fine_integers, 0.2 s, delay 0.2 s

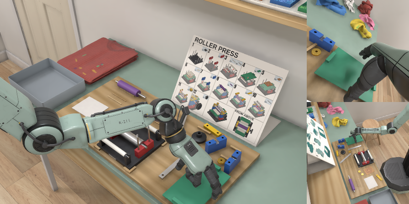R 647 -207 67, 0 0 -100, 24 -97 0, 115, tips 19 -18 146, 28 137 144, 5 136 149, -13 48 79. Base. Camera 174 -765 965, 40 67 -62, 84 -54 -4
64697,-20676,6704,31182,3786,17,11520,1919,-1832,14563,2841,13679,14430,544,13595,14888,-1341,4845,7927,0,0,0

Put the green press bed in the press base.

64668,-20630,3780,31184,3786,19,11478,1928,-1864,14558,2872,13761,14412,514,13567,14887,-1340,4801,7930,1,0,-6
